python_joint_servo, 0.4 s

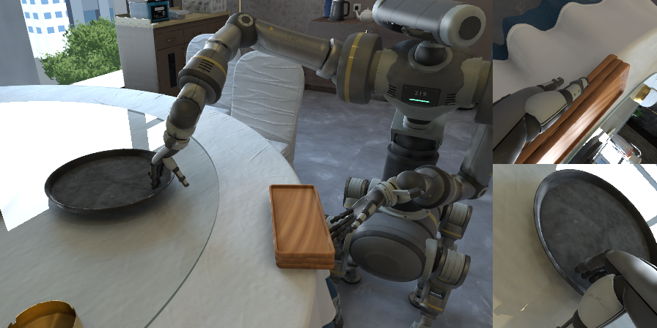R joints -14 122 14 85 -87 55 -78, 662 -526 40, 1 26 -96, 13 -96 -26, 81, tips 13 -11 103, 18 89 104, 3 89 105, -10 90 102, -24 88 86. L joints 14 1 -35 128 12 -38 146, 529 -105 36, 58 -72 39, -39 17 90, 41, tips 58 -73 73, 29 -122 79, 5 -132 81, -19 -125 78, -41 -104 69. Torso joints 118. Camera 1337 66 553, -78 -42 -46, -48 88 1
right.servo_j([-0.250, 2.137, 0.238, 1.482, -1.521, 0.963, -1.363])
right.gripper.move(0.081)
right.move_thumb(0.013, -0.011, 0.103)
right.move_index(0.018, 0.089, 0.104)
right.move_middle(0.003, 0.089, 0.105)
right.move_ring(-0.010, 0.090, 0.102)
right.move_little(-0.024, 0.088, 0.086)
left.servo_j([0.249, 0.009, -0.615, 2.237, 0.213, -0.659, 2.551])
left.gripper.move(0.041)
left.move_thumb(0.058, -0.073, 0.073)
left.move_index(0.029, -0.122, 0.079)
left.move_middle(0.005, -0.132, 0.081)
left.move_ring(-0.019, -0.125, 0.078)
left.move_little(-0.041, -0.104, 0.069)
torso.move(0.118)

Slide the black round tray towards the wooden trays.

right.servo_j([-0.249, 2.169, 0.226, 1.566, -1.560, 0.953, -1.231])
right.move_thumb(0.013, -0.010, 0.103)
right.move_index(0.018, 0.089, 0.105)
right.move_middle(0.003, 0.090, 0.106)
left.servo_j([0.249, 0.010, -0.615, 2.236, 0.214, -0.658, 2.551])
left.gripper.move(0.042)
left.move_index(0.029, -0.123, 0.078)
left.move_middle(0.005, -0.132, 0.082)
